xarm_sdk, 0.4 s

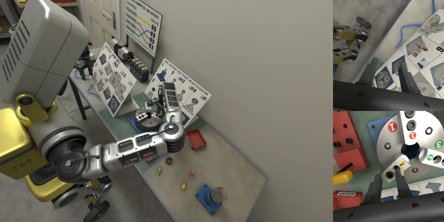R 513 -144 137, 0 0 -100, 8 100 0, 27. L 310 270 212, 0 0 -100, 94 35 0, 43. Base. Camera 54 -445 820, 57 33 -75, 69 -69 21
right.set_servo_cartesian([513.2, -144.0, 136.8, -180.0, 0.1, 175.6])
right.set_gripper_position(212)
left.set_servo_cartesian([309.8, 270.0, 212.0, 180.0, -0.2, 110.7])
left.set_gripper_position(331)
base.move(0.0, 0.0, 0.0)

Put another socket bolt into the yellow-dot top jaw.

right.set_servo_cartesian([444.6, -178.1, 159.9, -180.0, 0.1, 156.3])
left.set_servo_cartesian([309.3, 269.9, 212.2, 179.9, -0.2, 110.7])
base.move(0.1, 0.0, 0.0)
